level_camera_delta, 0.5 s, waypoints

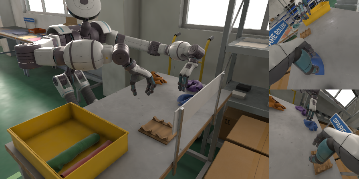R 39 453 948, -1 100 0, 95 1 30, 50, tips 21 23 153, 30 93 154, 6 93 154. L 336 538 1208, -1 100 -1, 55 1 83, 49, tips 21 -23 153, 29 -93 155, 6 -93 155. Base. Camera 1465, 0 42 91, 100 -1 0

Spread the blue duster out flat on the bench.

R531509545500483499499t500500500i500500500m500500500 L503543496501506499501t500500500i500500500m500500500 B500500500
